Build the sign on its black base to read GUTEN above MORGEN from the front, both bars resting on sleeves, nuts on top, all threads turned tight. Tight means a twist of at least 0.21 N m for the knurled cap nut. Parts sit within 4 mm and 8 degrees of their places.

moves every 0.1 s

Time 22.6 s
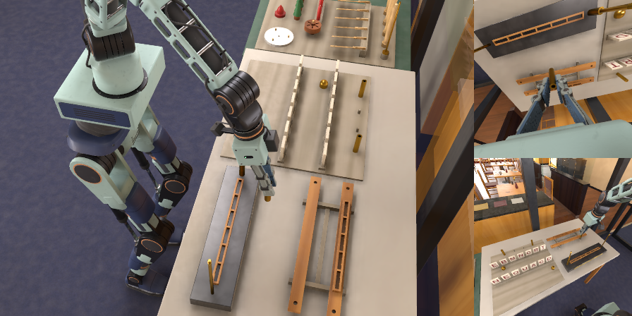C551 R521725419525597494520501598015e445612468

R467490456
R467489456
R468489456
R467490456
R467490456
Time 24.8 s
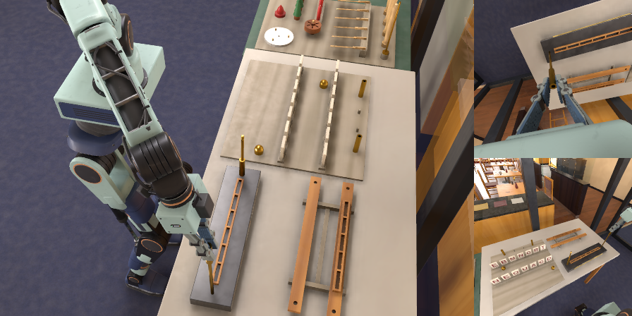C551 R489719376525597494520501598015e432620451

R500509500
R500520500
R501534500
R500549500
R500552500
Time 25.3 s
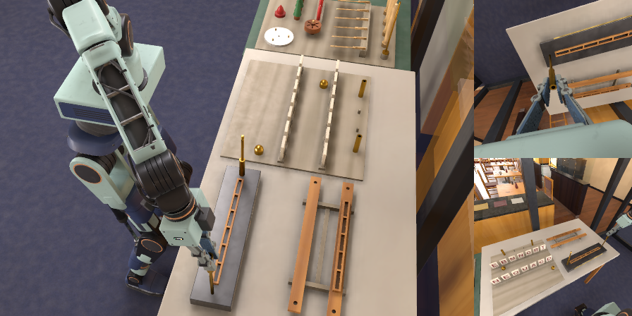C551 R489730376525597494520501598015e433625446

R500551500
R500549500
R500544500
R500531501
R500518501
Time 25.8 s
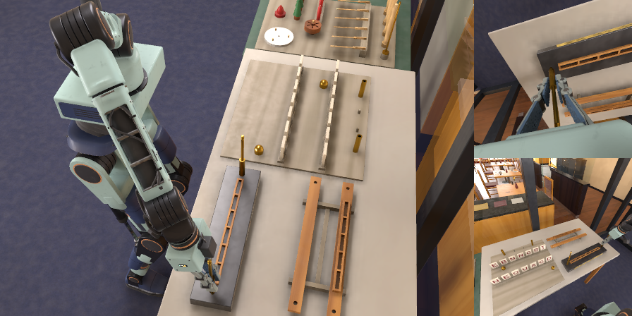C551 R489757375525597494520501598015e435635437

R500507501
R500502500
hold
hold
R500499500500500500521
hold
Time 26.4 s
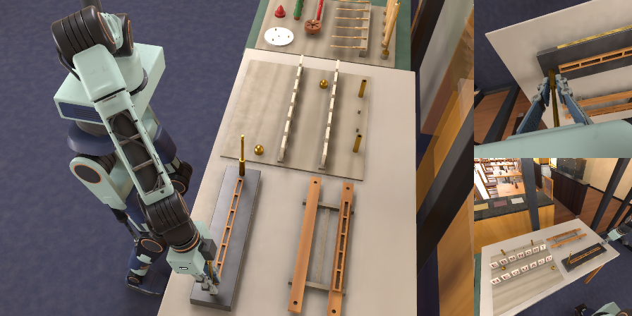C551 R489759375525597494520501598018e435636436

hold
hold
hold
hold
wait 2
R500491500500500500490e495496502
